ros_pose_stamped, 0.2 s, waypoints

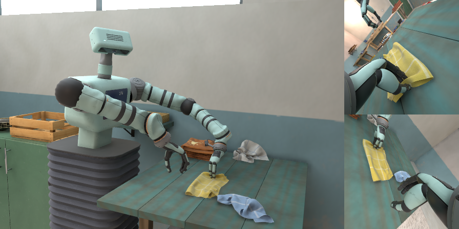R 499 -219 934, 0 0 -100, 83 55 0, 31, tips 13 18 105, 18 61 105, 3 61 106. L 553 108 813, 0 -2 -100, -4 100 -2, 10, tips 12 -25 105, 18 -47 106, 4 -48 105. Base. Camera 920 -1264 1324, -38 91 -16, 92 39 3
right_pose: {position: {x: 0.4990, y: -0.2191, z: 0.9337}, orientation: {x: -0.473, y: -0.881, z: -0.002, w: 0.000}}
right_gripper: {position: 0.0308}
right_thumb: {thumb_x: 0.0126, thumb_y: 0.0176, thumb_z: 0.1045}
right_index: {index_x: 0.0180, index_y: 0.0610, index_z: 0.1053}
right_middle: {middle_x: 0.0031, middle_y: 0.0610, middle_z: 0.1058}
left_pose: {position: {x: 0.5534, y: 0.1079, z: 0.8132}, orientation: {x: 0.019, y: -1.000, z: 0.011, w: 0.000}}
left_gripper: {position: 0.0103}
left_thumb: {thumb_x: 0.0124, thumb_y: -0.0246, thumb_z: 0.1051}
left_index: {index_x: 0.0180, index_y: -0.0469, index_z: 0.1060}
left_middle: {middle_x: 0.0035, middle_y: -0.0481, middle_z: 0.1053}
base: {forward: 0.0000, left: 0.0000, turn_left: 0.000}

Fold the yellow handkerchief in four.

right_pose: {position: {x: 0.4990, y: -0.2190, z: 0.9338}, orientation: {x: -0.473, y: -0.881, z: -0.002, w: 0.000}}
right_gripper: {position: 0.0303}
right_thumb: {thumb_x: 0.0125, thumb_y: 0.0173, thumb_z: 0.1045}
right_index: {index_x: 0.0179, index_y: 0.0605, index_z: 0.1054}
right_middle: {middle_x: 0.0031, middle_y: 0.0605, middle_z: 0.1057}
left_pose: {position: {x: 0.5532, y: 0.1060, z: 0.8115}, orientation: {x: 0.019, y: -1.000, z: 0.011, w: 0.001}}
left_gripper: {position: 0.0000}
left_thumb: {thumb_x: 0.0124, thumb_y: -0.0316, thumb_z: 0.1041}
left_index: {index_x: 0.0180, index_y: -0.0399, index_z: 0.1050}
left_middle: {middle_x: 0.0035, middle_y: -0.0431, middle_z: 0.1053}
